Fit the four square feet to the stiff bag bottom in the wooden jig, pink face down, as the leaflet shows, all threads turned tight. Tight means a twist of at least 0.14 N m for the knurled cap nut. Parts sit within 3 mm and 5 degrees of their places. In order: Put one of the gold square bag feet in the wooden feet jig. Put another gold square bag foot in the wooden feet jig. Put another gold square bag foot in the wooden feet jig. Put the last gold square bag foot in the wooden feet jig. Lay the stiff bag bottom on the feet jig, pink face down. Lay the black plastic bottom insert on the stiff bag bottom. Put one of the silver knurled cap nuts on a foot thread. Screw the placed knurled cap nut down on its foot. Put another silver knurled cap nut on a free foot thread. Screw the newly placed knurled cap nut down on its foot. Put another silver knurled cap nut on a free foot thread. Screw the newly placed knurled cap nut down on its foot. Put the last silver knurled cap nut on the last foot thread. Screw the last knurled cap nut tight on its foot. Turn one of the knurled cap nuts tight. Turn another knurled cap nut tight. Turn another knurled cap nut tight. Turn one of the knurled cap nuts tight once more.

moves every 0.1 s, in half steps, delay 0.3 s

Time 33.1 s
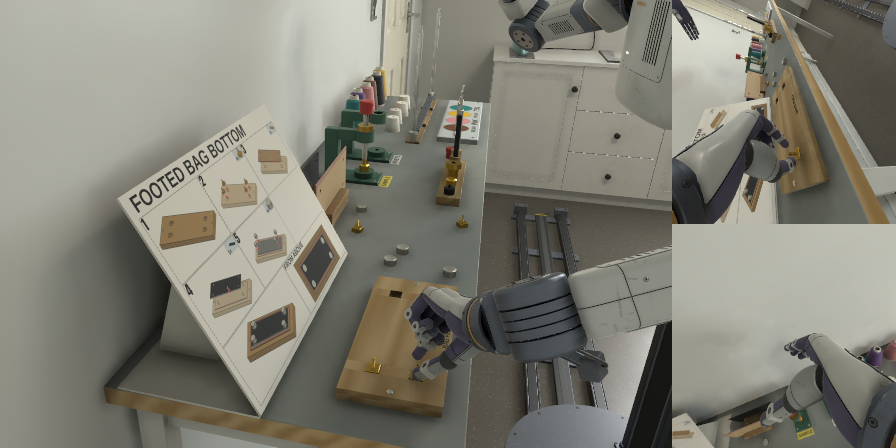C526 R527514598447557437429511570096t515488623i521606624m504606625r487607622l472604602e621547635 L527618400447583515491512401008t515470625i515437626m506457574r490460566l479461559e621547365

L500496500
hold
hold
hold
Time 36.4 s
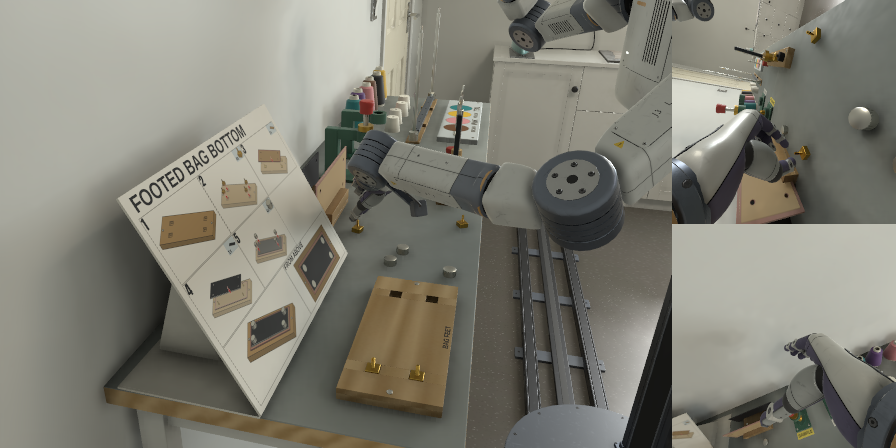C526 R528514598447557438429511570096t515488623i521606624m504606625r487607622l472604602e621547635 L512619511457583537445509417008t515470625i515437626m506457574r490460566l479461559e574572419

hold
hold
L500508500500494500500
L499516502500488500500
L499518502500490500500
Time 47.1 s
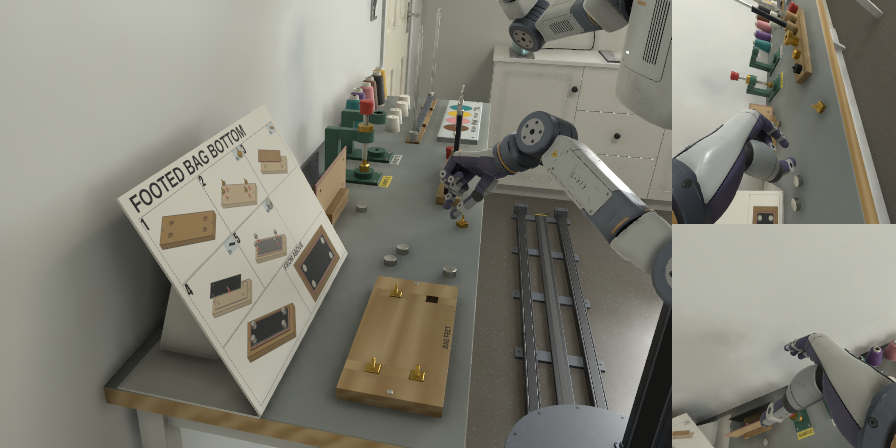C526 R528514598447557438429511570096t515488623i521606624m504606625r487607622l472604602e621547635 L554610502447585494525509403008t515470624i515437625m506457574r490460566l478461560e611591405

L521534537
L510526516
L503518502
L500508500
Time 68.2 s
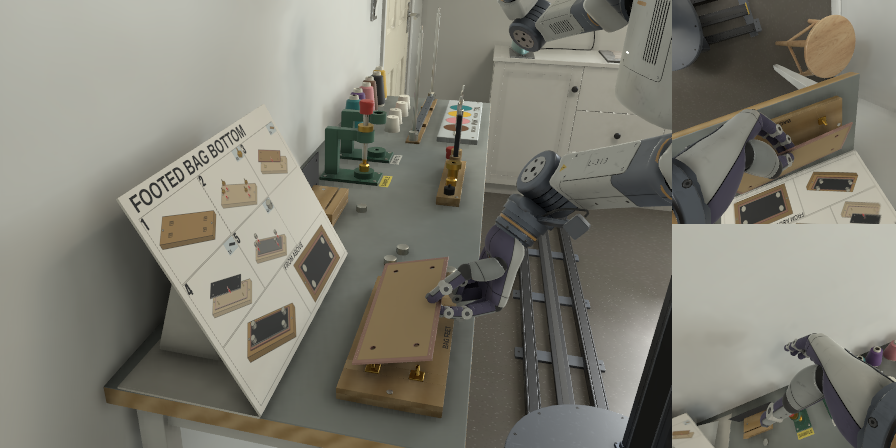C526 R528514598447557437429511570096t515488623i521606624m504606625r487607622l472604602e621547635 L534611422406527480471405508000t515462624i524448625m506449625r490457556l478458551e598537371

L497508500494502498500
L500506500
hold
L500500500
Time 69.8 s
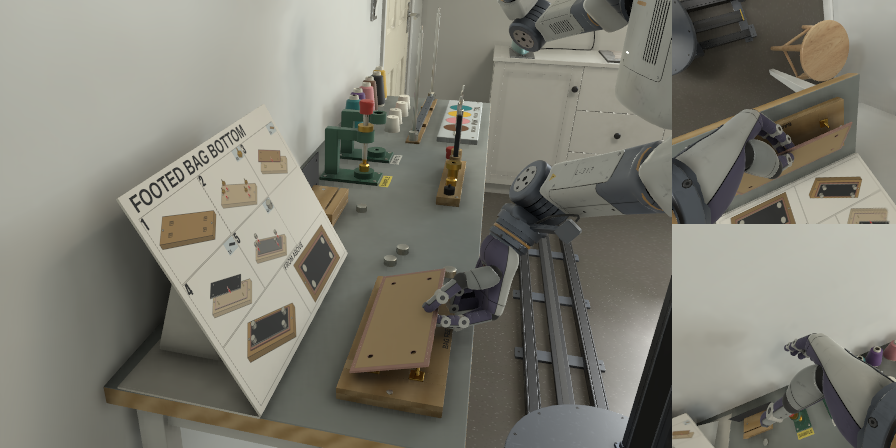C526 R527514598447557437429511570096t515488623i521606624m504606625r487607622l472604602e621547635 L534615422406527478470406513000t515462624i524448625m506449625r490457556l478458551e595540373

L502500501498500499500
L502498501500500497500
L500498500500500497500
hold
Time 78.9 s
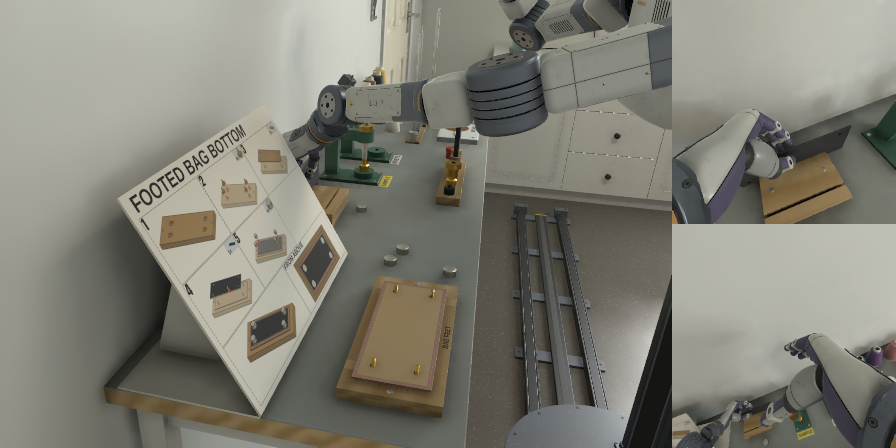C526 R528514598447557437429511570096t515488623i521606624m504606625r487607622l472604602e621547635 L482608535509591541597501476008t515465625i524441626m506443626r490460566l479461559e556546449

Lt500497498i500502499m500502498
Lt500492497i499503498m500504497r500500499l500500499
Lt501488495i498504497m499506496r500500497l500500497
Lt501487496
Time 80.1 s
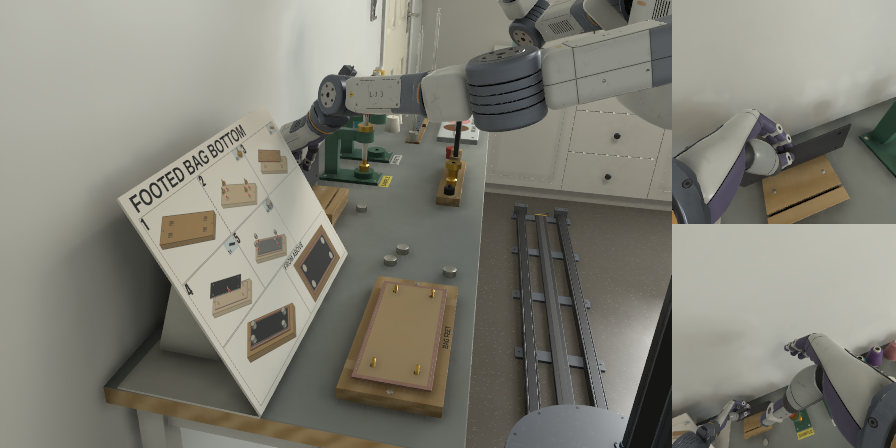C526 R527514598447557437429511570096t515488623i521606624m504606625r487607622l472604602e621547635 L483602535509591541597501476000t515461624i524447625m507447626r491460560l479460554e555544447

L599486479494508501500e503482428
L597484478492514501500r499499499l500499499e505480435
L588484476486520502500e504476450
L578478473479530504500e500460464
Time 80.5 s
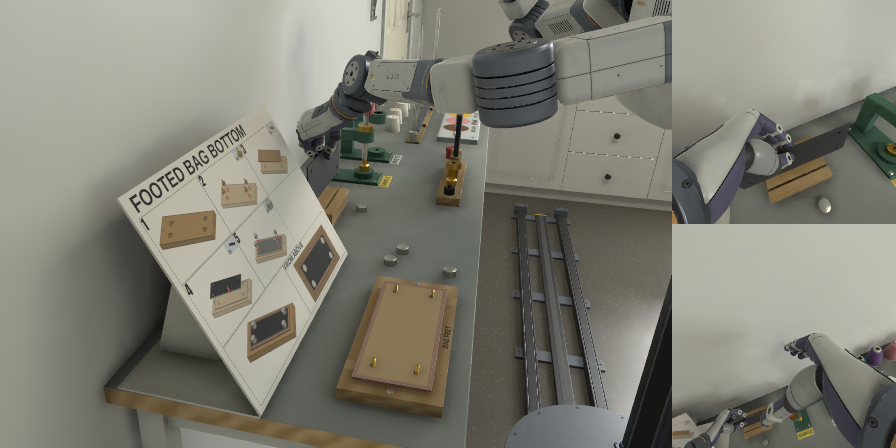C526 R527514598447557437429511570096t515488623i521606624m504606625r487607622l472604602e621547635 L496596532509592539596502473000t515461624i524447625m507447626r490459557l479460552e555540436

L572474468469542506500r500498499l500499499e498448473
L566470463463552509500e498440480
L558468462460558509500e497438490
Re502496501 L551470459457562509500e498436496
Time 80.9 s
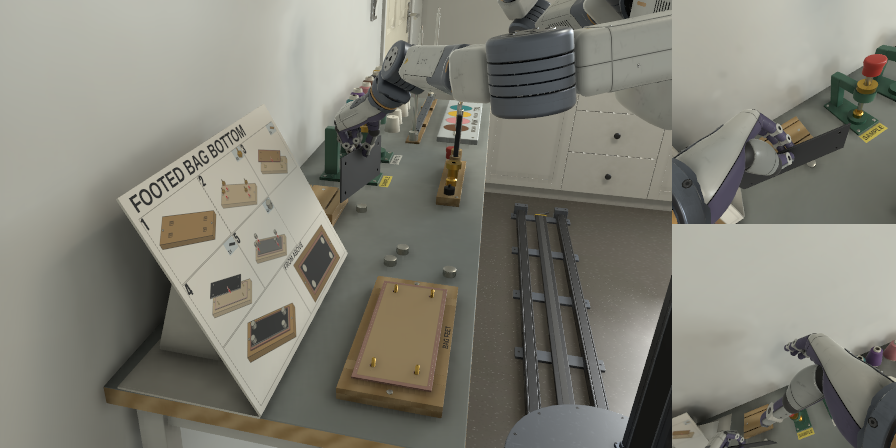C526 R527514598447557437429511570096t515488623i521606624m504606625r487607622l472604602e621547635 L514592526512596526590500457000t515461624i524447625m507447626r490458557l478459551e555534425

Re498506499 L545474454457562509500
L538478449457560509500
L533482442457558509500
L527486437460558509500
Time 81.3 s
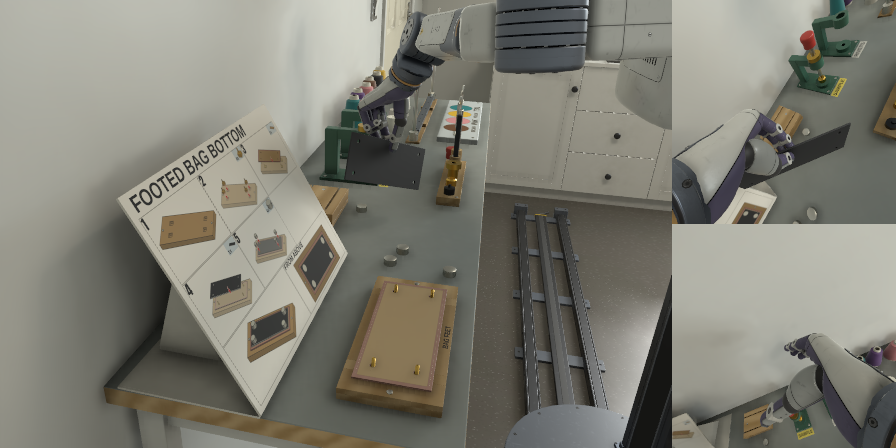C526 R528514598447557438429511570096t515488623i521606624m504606625r487607622l472604602e621547635 L525586517508599493566489426000t515461624i524447625m507447626r490457556l478458551e555522422

L522490431460558509500
L520494424458558510500e511464480
L516498418458558510500e513462477
L514500414458558510500
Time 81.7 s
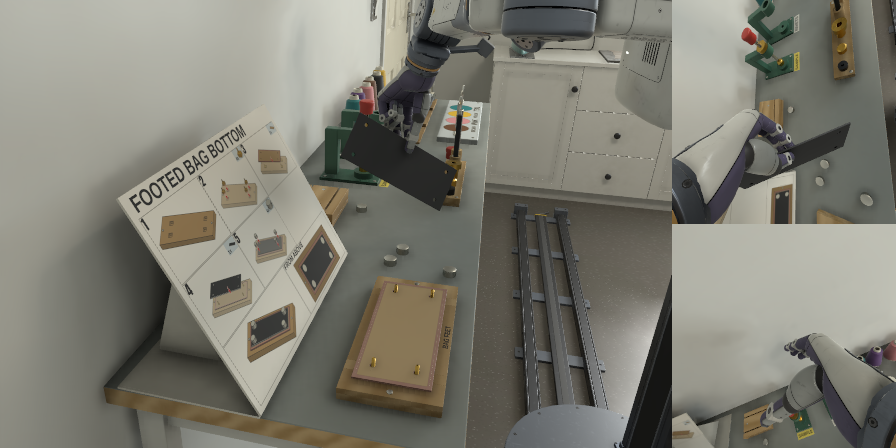C526 R528514598447557437429511570096t515488623i521606624m504606625r487607622l472604602e621547635 L532583503492593463533468411000t515461624i524447625m507447626r490457556l478458551e556513420

L514504412458558510500
L514508409460556509500
L512514405460554509500
L510518401458554510500e524484457
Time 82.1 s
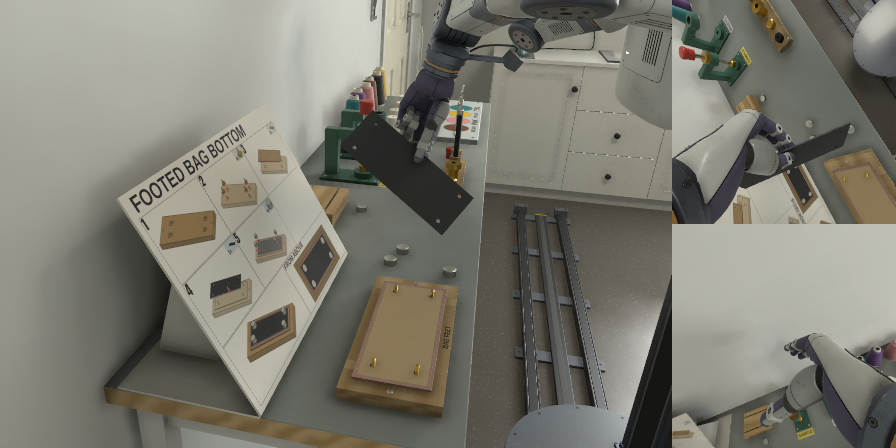C526 R527514598447557437429511570096t515488623i521606624m504606625r487607622l472604602e621547635 L534582488469580448503446416000t515461624i524447625m507447626r490457556l478458551e559506415

L508524397460556512500e528488456
L505530397461556510500e531500445
L503540397463552509500e536534429
L498548396465550508500e548566418
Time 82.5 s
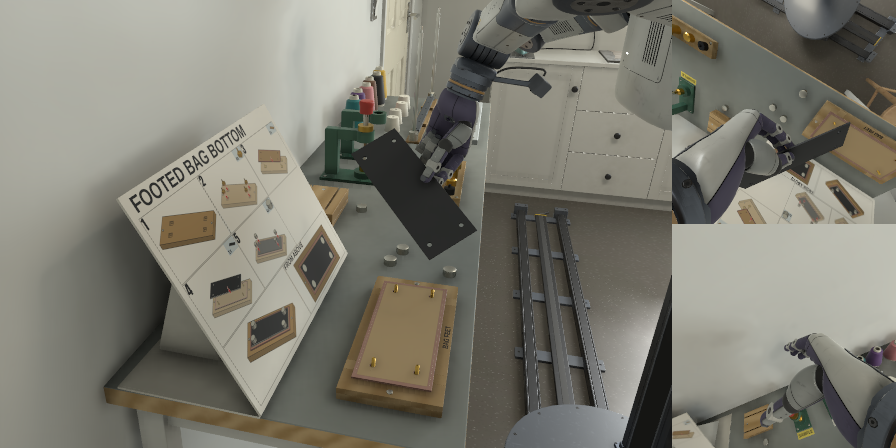C526 R527514598447557437429511570096t515488623i521606624m504606625r487607622l472604602e621547635 L535584467442560445478424439000t515461624i524447625m507447626r490457556l478458551e563503407

L495556394465548508500e562582409
L493560400467546509500e573582412
Re500498500 L495562409471540508500e579578423
L494558424477532507500t502488496i499504499m499507496e574564439
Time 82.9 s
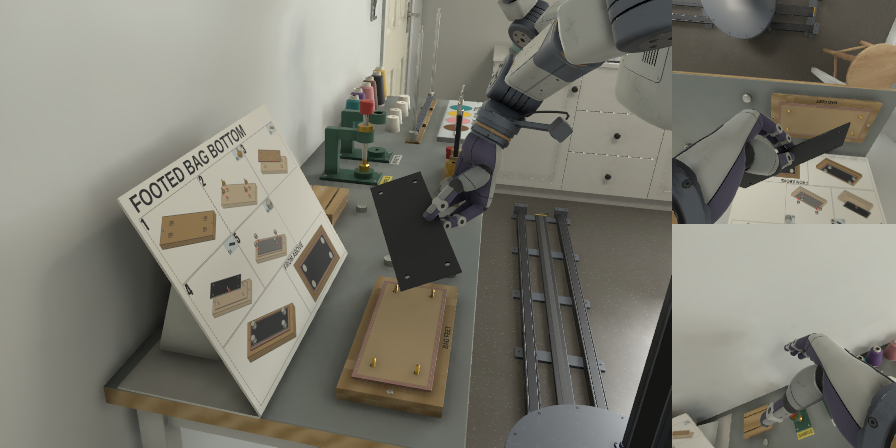C526 R528514599447557437429511570096t515488623i521606624m504606625r487607622l472604602e621547635 L535591446419542459467410473000t515461624i524447625m507447626r490457556l478458551e571509392

L493558441483522505500e559554458
L491550463490512503500e533540481
L495538481e512524494
L498522493
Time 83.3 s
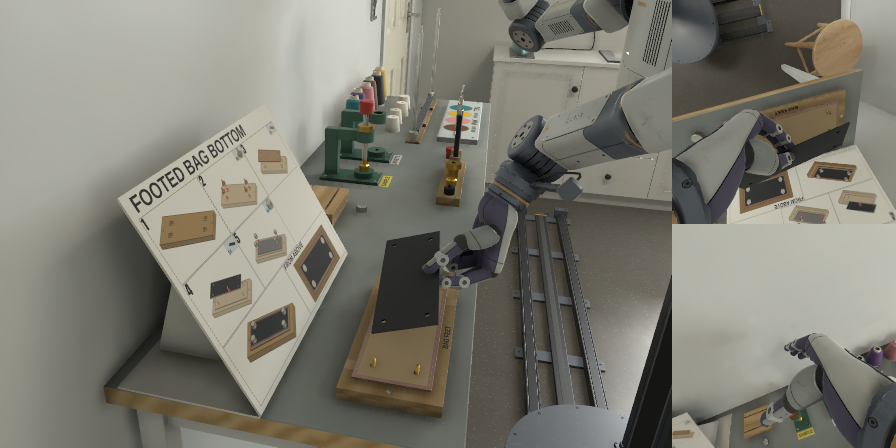C526 R528514598447557437429511570096t515488623i521606624m504606625r487607622l472604602e621547635 L533604426407530478468405504000t516461624i524446625m507448626r490457556l478458551e587524376

L498510499
L499504502
hold
hold
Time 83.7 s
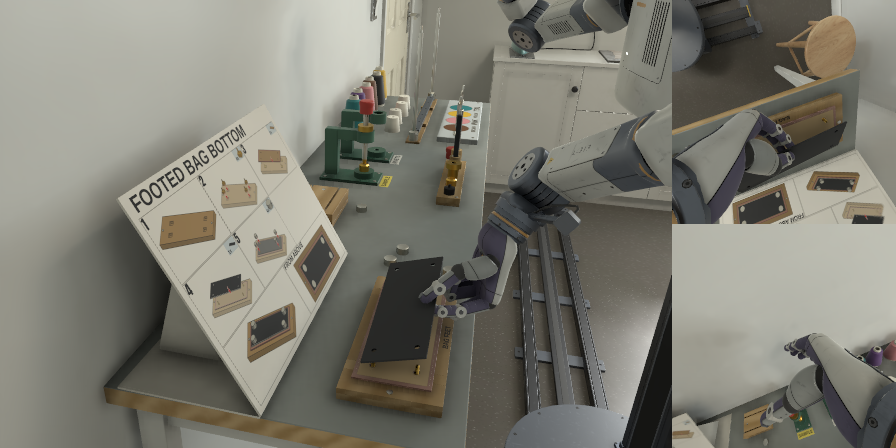C526 R527514598447557437429511570096t515488623i521606624m504606625r487607622l472604602e621547635 L532611422406529480469405508000t516461624i524446626m507448625r490457556l478458551e591530373

hold
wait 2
L500504500494500501500
L499510502487502500500
L496512502487502500500
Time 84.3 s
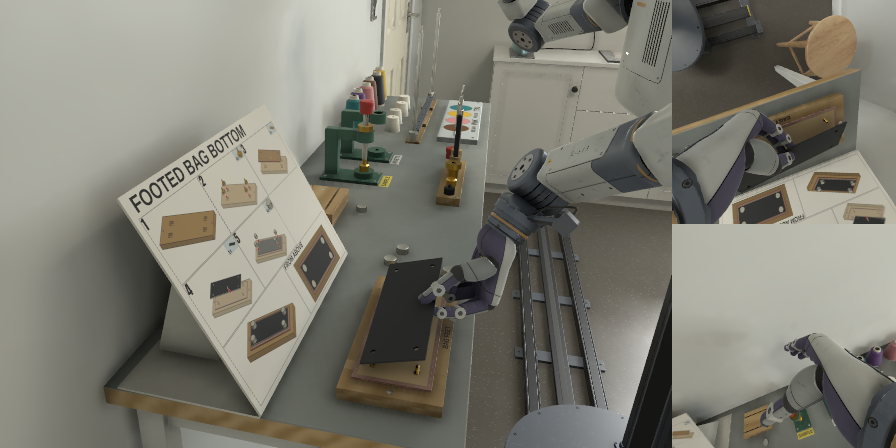C526 R527514598447557437429511570096t515488623i521606624m504606625r487607622l472604602e621547635 L532612423406529480469405507000t516461624i524446626m507448625r490457556l478458551e591531374

L496508502490500500500
L497504500494500501500
L500502500497500500500
hold
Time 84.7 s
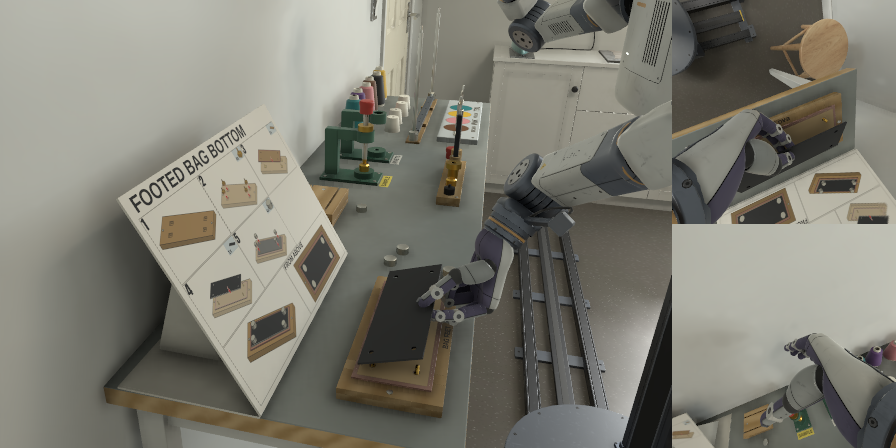C526 R527514598447557438429511570096t515488623i521606624m504606625r487607622l472604602e621547635 L532613423406528479469406514000t516461624i524446626m507448625r490457556l478458551e588532376

hold
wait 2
L502502501498498499500
L502504501
L500506503
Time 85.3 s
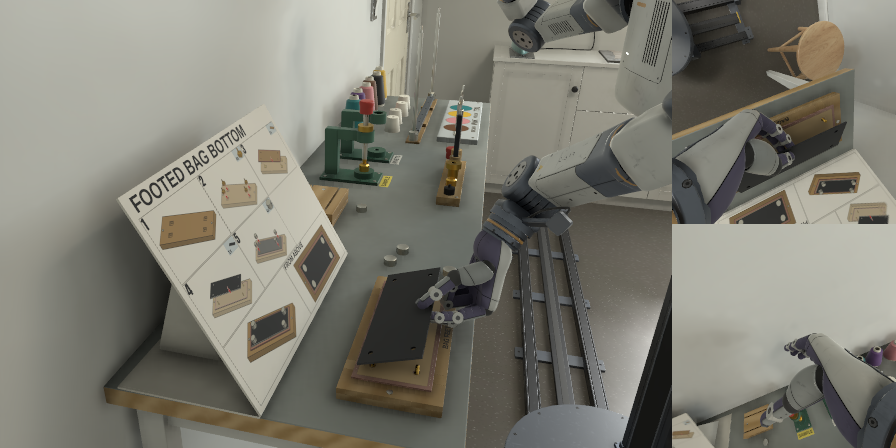C526 R527514598447557437429511570096t515488623i521606624m504606625r487607622l472604602e621547635 L532614423406527478469406516000t516461624i524446626m507448625r490457556l478458551e587533377

L500506500
L500508500t501488496i499505498m499506498
L501506498
hold
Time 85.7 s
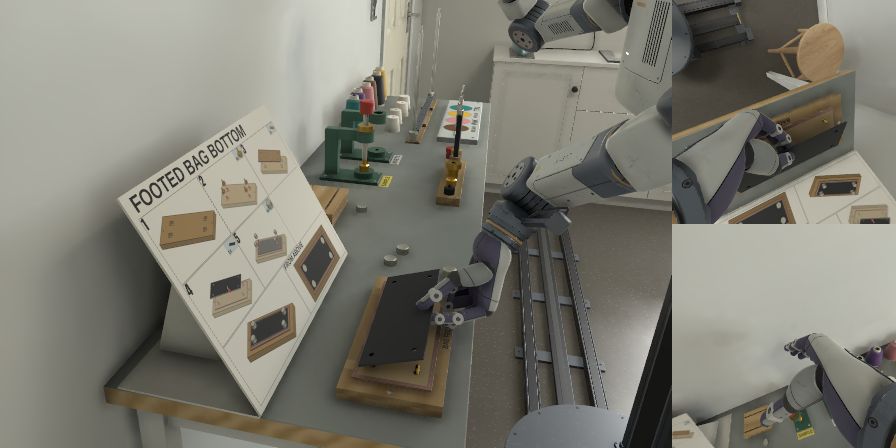C526 R527514598447557437429511570096t515488623i521606624m504606625r487607622l472604602e621547635 L532615423407528477468407517000t516461624i524446626m507448625r490457556l478458551e586533378

L503502500
hold
L503500500498500499500
L502500501500500497500
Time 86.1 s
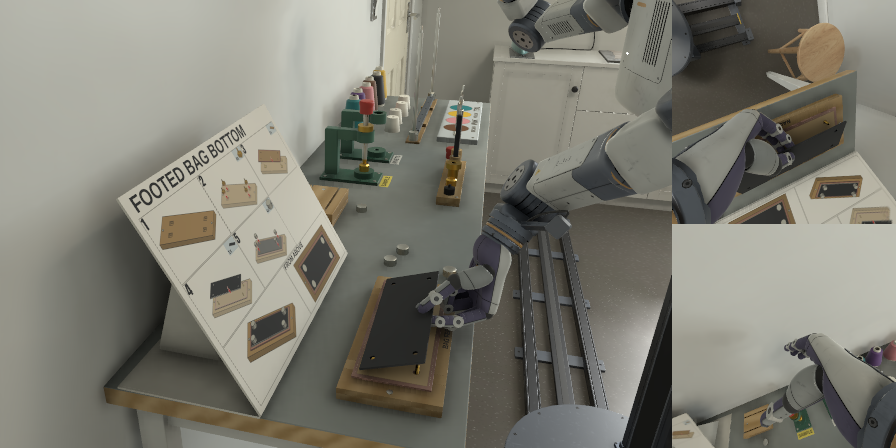C526 R528514598447557437429511570096t515488623i521606624m504606625r487607622l472604602e621547635 L532616423407528477468407517000t516461625i524447625m506448626r490457556l478458551e586534378

L500500500
hold
hold
hold
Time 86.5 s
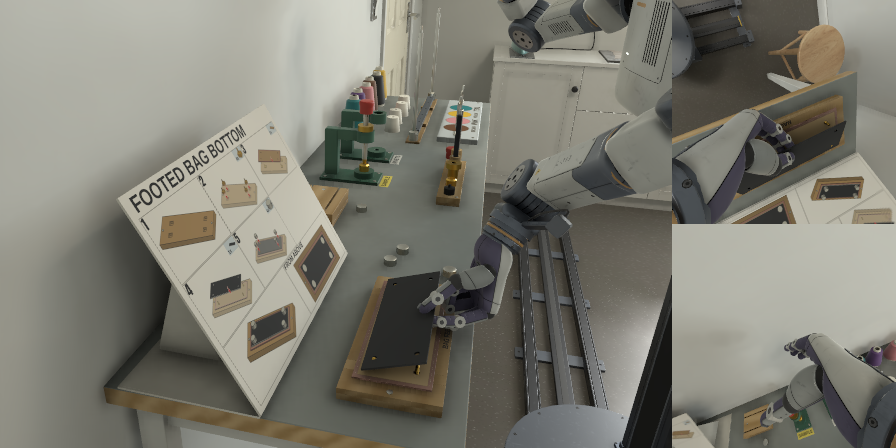C526 R528514598447557437429511570096t515488623i521606624m504606625r487607622l472604602e621547635 L532616423407529477467407517000t516461625i524446625m506449626r490457556l478458551e586533378

Lt501504500i500501500m500501500l501500500
Li500501500m500501500
Lt502504500i500501500m500501500
Lt502504500i500499500
Lt501506500i500499500
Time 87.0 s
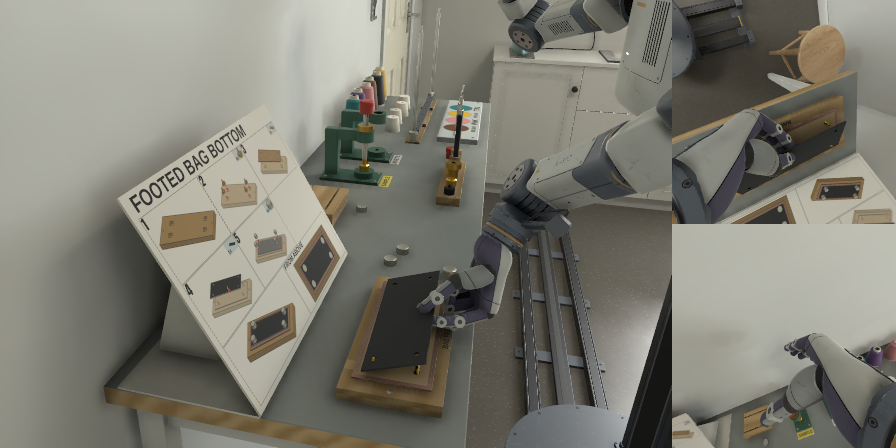C526 R528514598447557437429511570096t515488623i521606624m504606625r487607622l472604602e621547635 L532616423407529477467407517000t516462625i524446626m506448626r490457556l478458551e586533378

Lt499507500m500500499
Lt497507501m500499500
Lt497508500m500499500
Lt497508500m500500501
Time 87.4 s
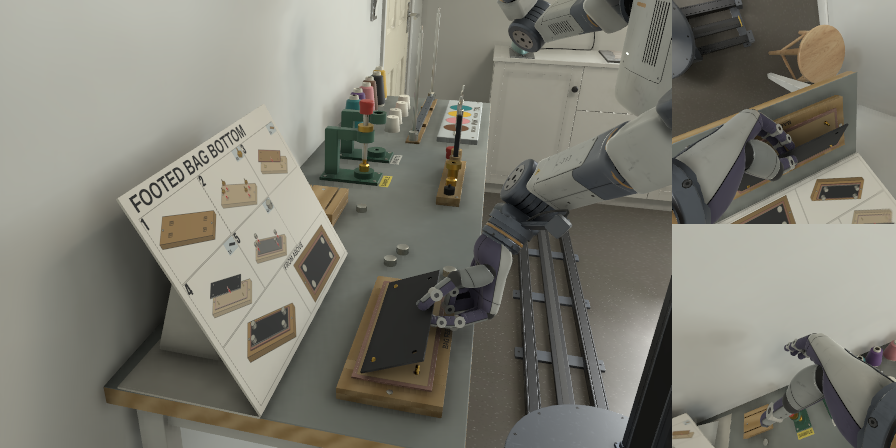C526 R528514598447557437429511570096t515488623i521606624m504606625r487607622l472604602e621547635 L532616423407529477467407517006t518469625i524446626m506449626r490457556l479458551e586533378

Lt498507500
Lt498507500
Lt499505500
hold
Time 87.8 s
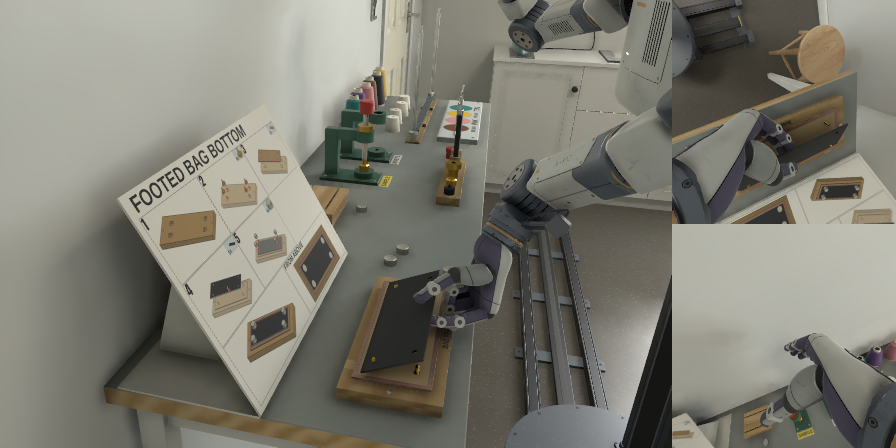C526 R528514598447557437429511570096t515488623i521606624m504606625r487607622l472604602e621547635 L532616423407529477467407517016t514478625i524446626m506448626r490457556l479458551e586533378

L500500500504498488500
L501498498515494471500
L500496497524490457500
L500496497529488451500
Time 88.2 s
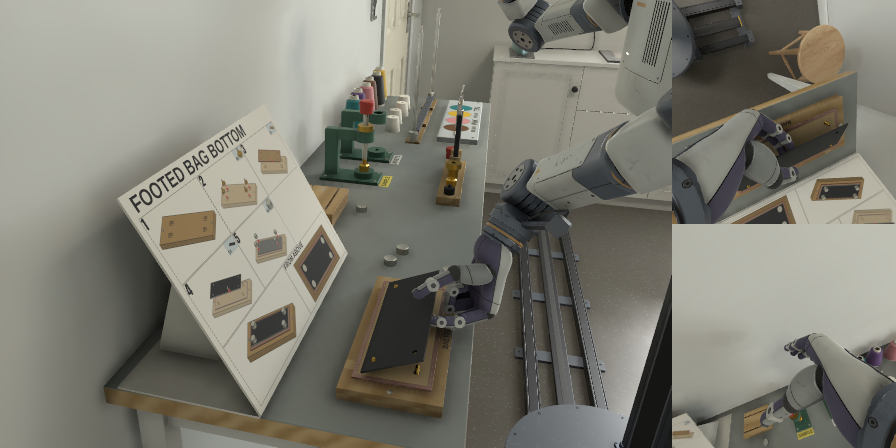C526 R528514598447557437429511570096t515488623i521606624m504606625r487607622l472604602e621547635 L532616423407529477467407517021t513483625i524446626m506448627r490457556l479458551e586533378

L498500499529488451500
L498502499529488451500
L501502498525490456500
L501502498520492465500
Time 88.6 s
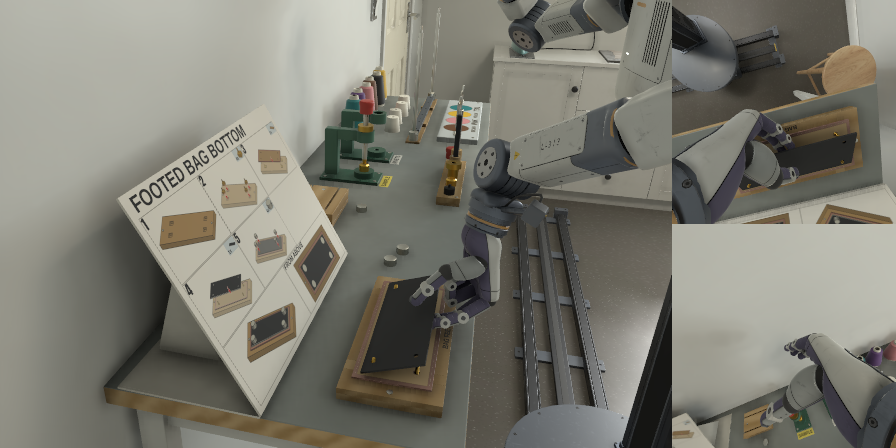C526 R528514598447557437429511570096t515488623i521606624m504606625r487607622l472604602e621547635 L533617422420555478443418501022t513484625i524446626m506448627r490457556l479458551e588528376

L503504500513494477500
L506506499506496489500
L508506499
L510504497
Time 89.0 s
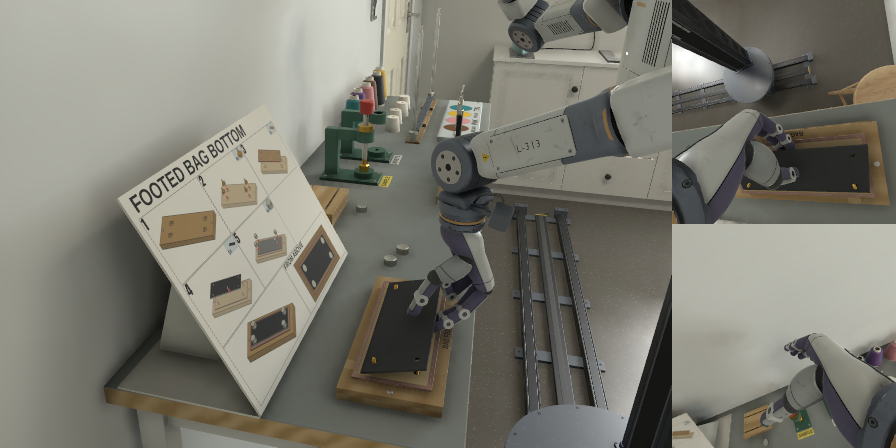C526 R527514598447557437429511570096t515488623i521606624m504606625r487607622l472604602e621547635 L534618422443581486421442482022t513484625i524446626m506448627r490457556l479458551e588525376

L511502496
L512502497
L512500497
L510500497
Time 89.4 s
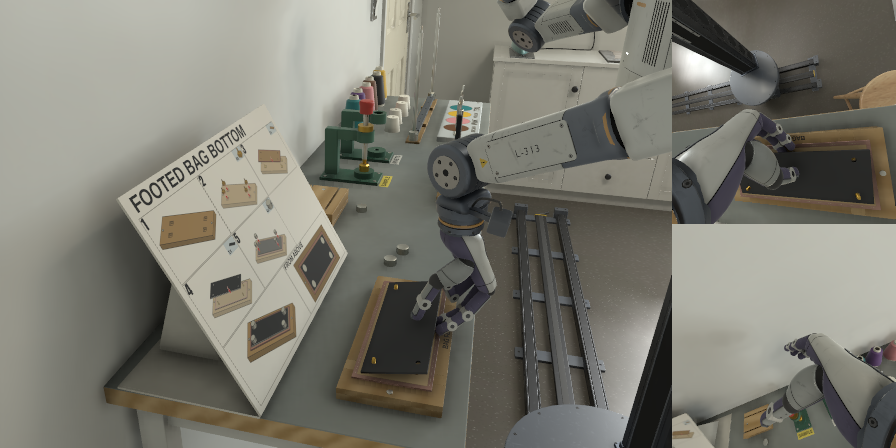C526 R528514598447557437429511570096t515488623i521606624m504606625r487607622l472604602e621547635 L535619422446583486419444480022t513484625i524446626m506448627r490457556l479458551e588526376

L507500498
L504500498
hold
hold
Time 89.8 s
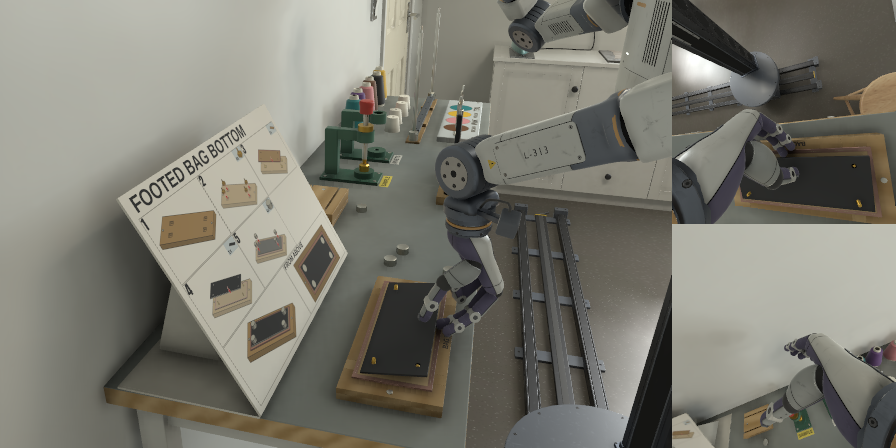C526 R528514598447557437429511570096t515488623i521606624m504606625r487607622l472604602e621547635 L538619421446583486419444481021t513484625i524446625m506448627r490457556l479458551e589526374

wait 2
L502486501t502493499i500489499m500485499r500503510l501503508
L502472507501494498500
L504464521504476495500i500486500m500485499e491482505
L504468537505454491500i499490501m500491500r500500502l500500503e479484514
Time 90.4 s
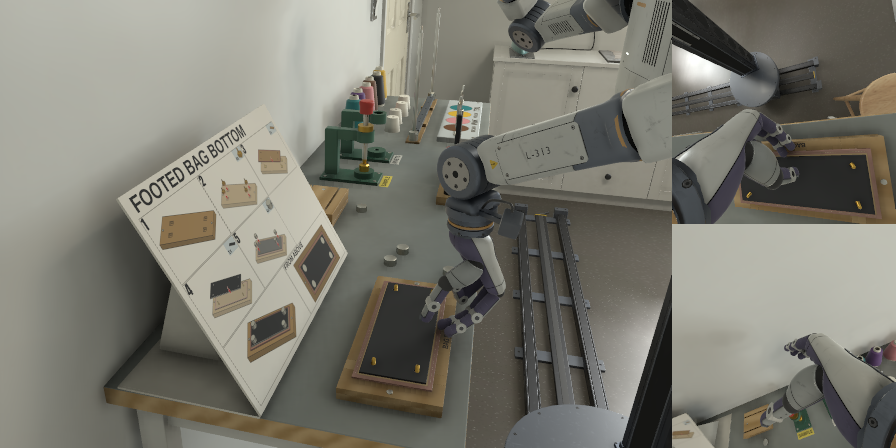C526 R528514598447557437429511570096t515488623i521606624m504606625r487607622l472604602e621547635 L538619421446583486419444480021t513484625i524446625m506449627r490457556l479458551e590526374

L504478552509430489500m500495500r500500501
L505488561514410488500
L506496556517406488500
L507498552519408489500
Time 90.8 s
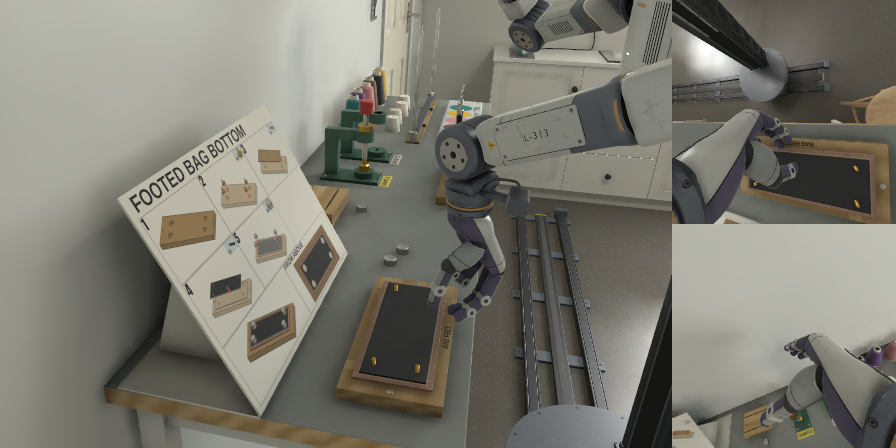C526 R528514598447557438429511570096t515488623i521606624m504606625r487607622l472604602e621547635 L539613425451585480422447466030t515477624i524432625m506432626r490460565l479461559e588523375

L505498548517414491500e500504500
L507498546517416491500e505502497
L505500548518414497500e507500495
L507500546518414499500e513502490
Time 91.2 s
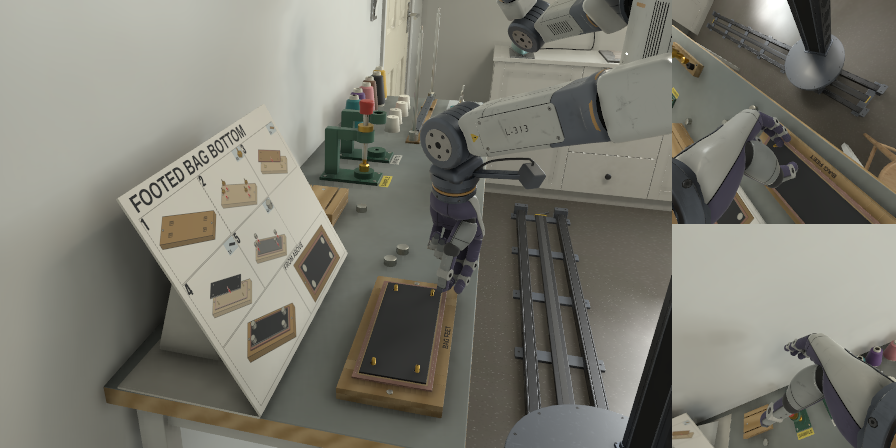C526 R527514598447557437429511570096t515488623i521606624m504606625r487607622l472604602e621547635 L541611436477591466457459420032t515477624i523429626m506430626r490460566l479461559e585525377

L508498545518414504500e517508488
L511498544517414508500e527526483
L514500544517416511500e532556485
L511500544517416511500e530572491
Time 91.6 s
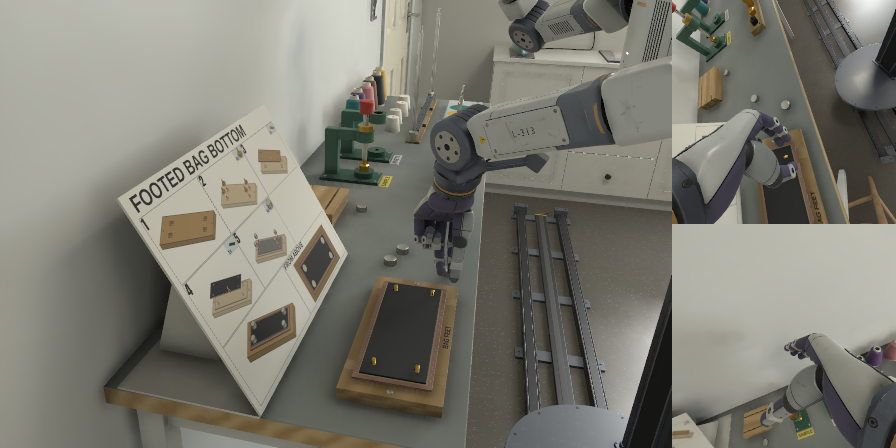C526 R528515598447557437429511570096t515488623i521606624m504606625r487607622l472604602e621548635 L543612446501596471511471405032t515477624i523429626m506430626r490460566l479461559e586526376

L511502544516414512500e525588504
L511506547516410512500e509590520
L513516548513414513500
L511526550509422515500
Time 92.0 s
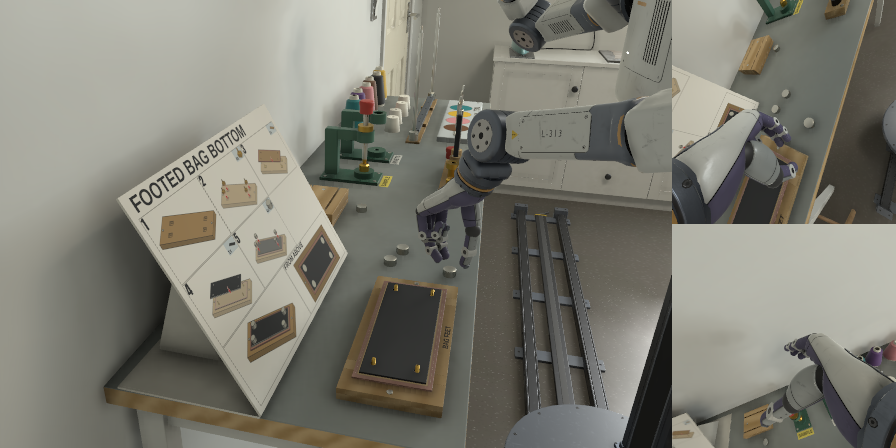C526 R528514598447557437429511570096t515488623i521606624m504606625r487607622l472604602e621547635 L546611456508599485565484426032t515477624i523429626m506430626r490460566l479461559e592535374

L509532543506442512500
L506532528504464508500
L503522512500482503500
L502512504
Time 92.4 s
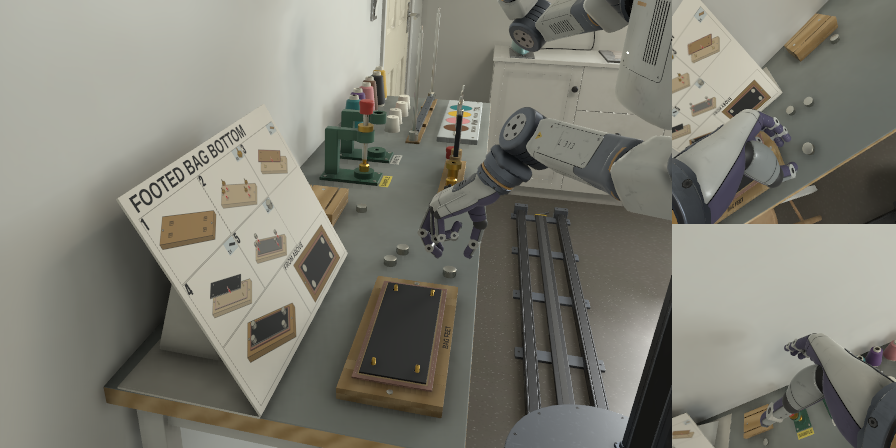C526 R528514598447557437429511570096t515488623i521606624m504606625r487607622l472604602e621547635 L548614466504600499597496476032t515477624i523429626m506430626r490460566l479461559e591553381

hold
hold
hold
L500512500
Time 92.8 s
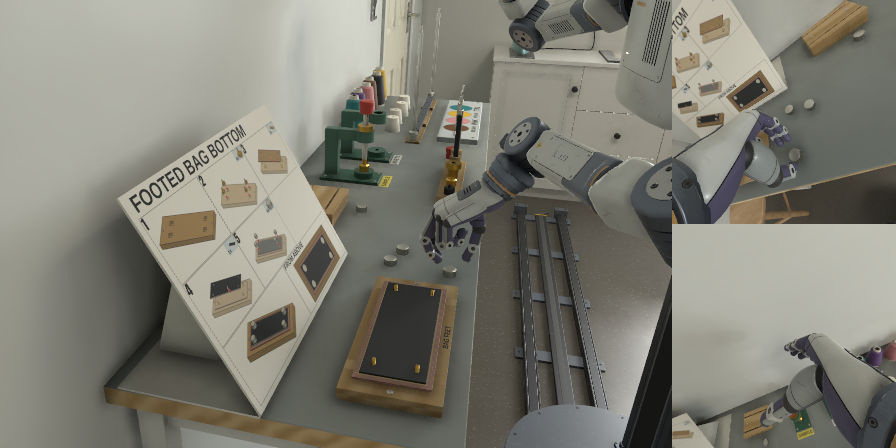C526 R527514598447557437429511570096t515488623i521606624m504606625r487607622l472604602e621547635 L549619470500600500600500493032t515477624i523429626m506430626r490460566l479461559e590561386

L502524501
L502530501499500502500
L502526501
L500516500
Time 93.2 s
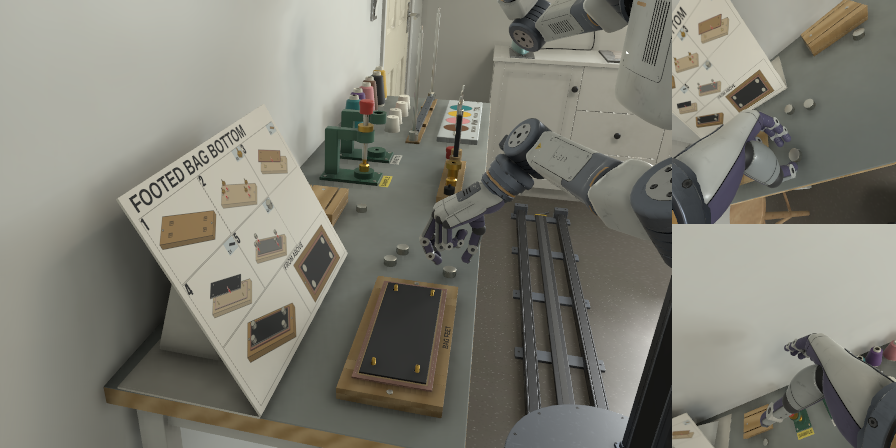C526 R528514598447557437429511570096t515488623i521606624m504606625r487607622l472604602e621547635 L549620470500600500600500493032t515477624i523429626m506430626r490460566l479461559e590561387

hold
hold
L500500500
hold
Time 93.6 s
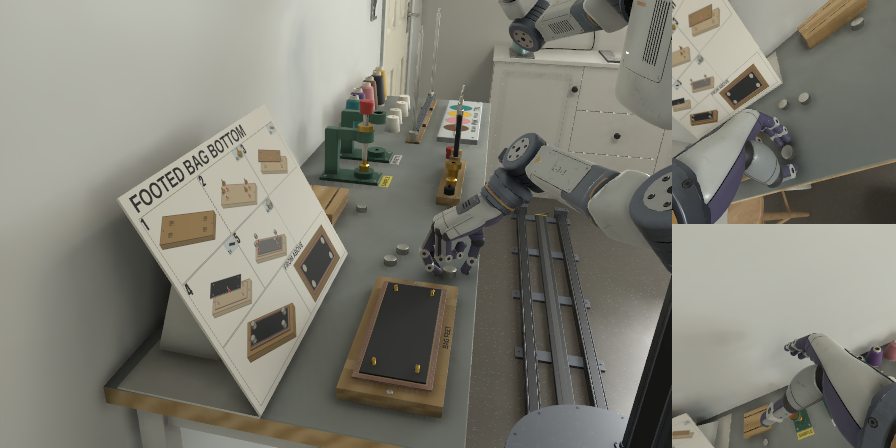C526 R528514598447557437429511570096t515488623i521606624m504606625r487607622l472604602e621547635 L549625471500600500600500493032t515477624i523429626m506430626r490460566l479461559e591564388

hold
Lt500489501i500513500m500513500
hold
Lt500488500i500509499m500508499
Lt500498499m500502499
Lt501494498i500503499m500503498r500500499l500500499
Lt501492497i499505499m500505498r500500497l500500497
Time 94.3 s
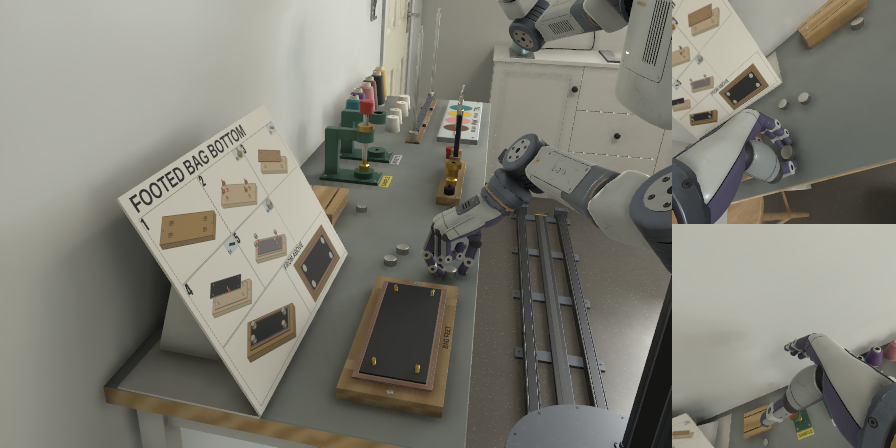C526 R528514598447557437429511570096t515488623i521606624m504606625r487607622l472604602e621547635 L549625471500600500600500493017t515470625i524438626m506438626r490460566l479461559e591564388

hold
Li499505499r500500497
Lr500500497l501499498
Ll501499498
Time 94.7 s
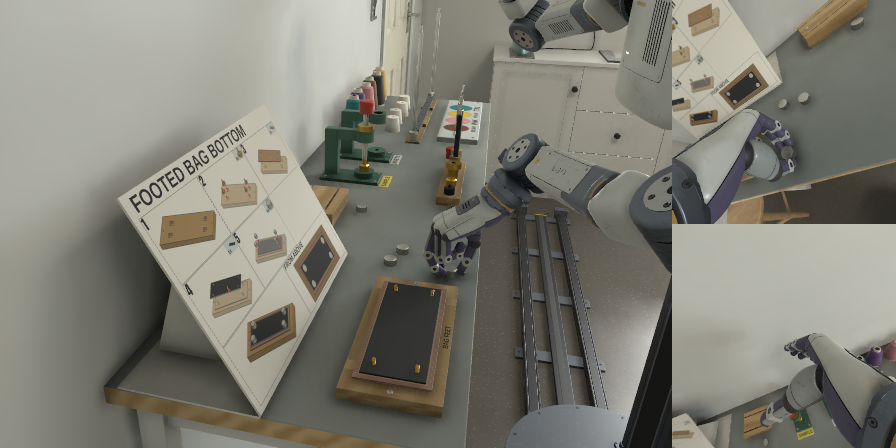C526 R527514598447557437429511570096t515488623i521606624m504606625r487607622l472604602e621547635 L549625471500600500600500493015t515469625i524439626m506439626r490460565l479461558e591564388

Lr500500497l500499498
L500498500
L498486499r500499498l500500498
L497474495500496500500
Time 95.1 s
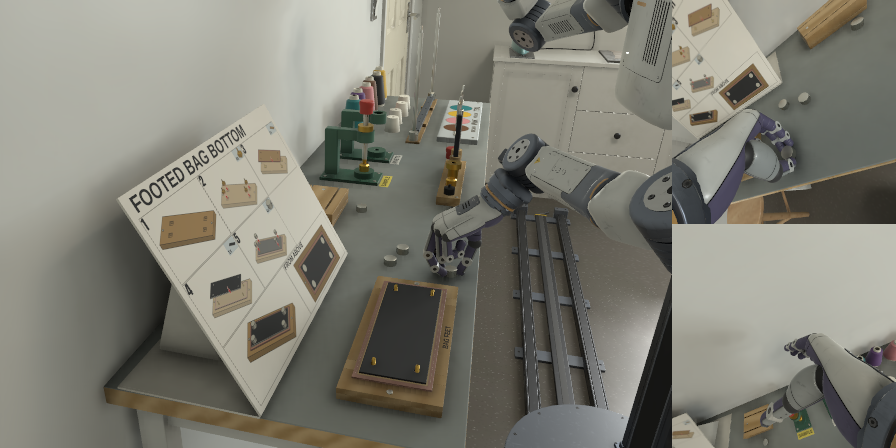C526 R528514598447557437429511570096t515488623i521606624m504606625r487607622l472604602e621547635 L549625471500600500600500493015t515469624i524440626m507439626r490460561l479460555e591564388

L491458483500486500500e492478491
L483450466500474500500i499505498r500499498l500499499
L476452453500458500500
L471466444500444500500
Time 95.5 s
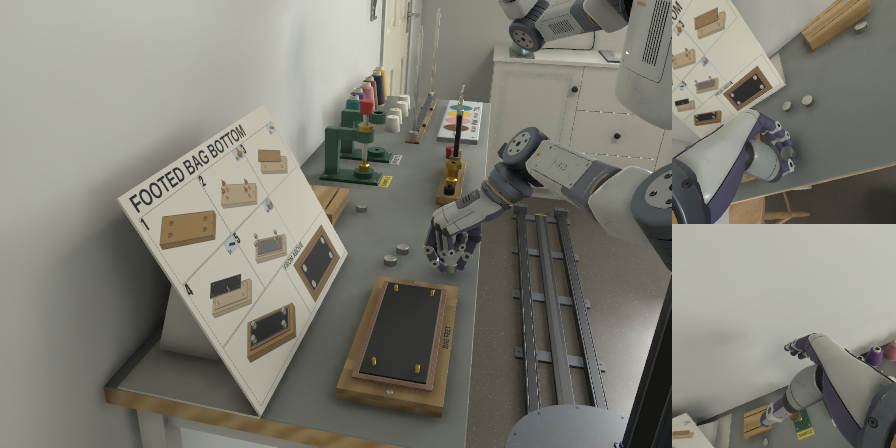C526 R528514598447557437429511570096t515488623i521606624m504606625r487607622l472604602e621547635 L548621470500600500600500495015t515469624i524440626m507439626r490459559l479460553e590563387

L465480434500430500500
L462492429500420500500e492508514
L462498426500416500500e489510517
L462500429500418500500e488512518
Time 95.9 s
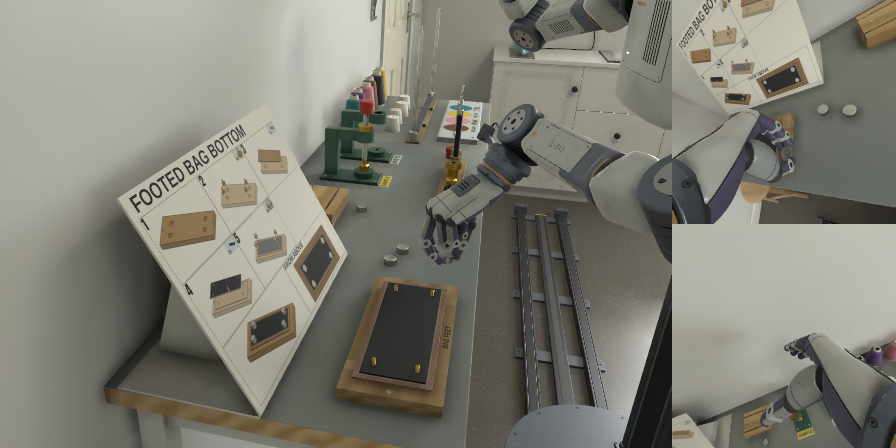C526 R528514598447557437429511570096t515488623i521606624m504606625r487607622l472604602e621547635 L543613459499600500596501527015t515470624i524440626m507440625r490458557l478459552e590559385

L465502431498420499500e489516520
L465502431498420499500e488514521
L465500431500422500500e479494517
L465500431500420500500e464460507
